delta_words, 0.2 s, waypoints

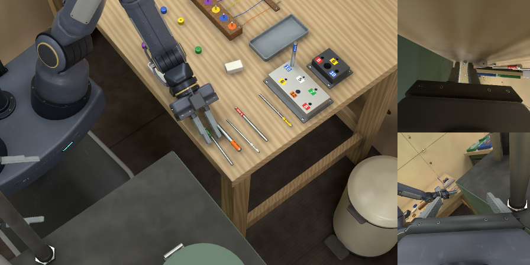R -375 1145 480, 94 28 20, 8 39 -92, 110. L -21 1368 708, 46 50 -73, 85 0 53, 19. Camera 1383, -4 88 47, 100 4 0

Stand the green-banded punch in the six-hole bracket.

R right 0 L down 1 tipaway 0 close 7
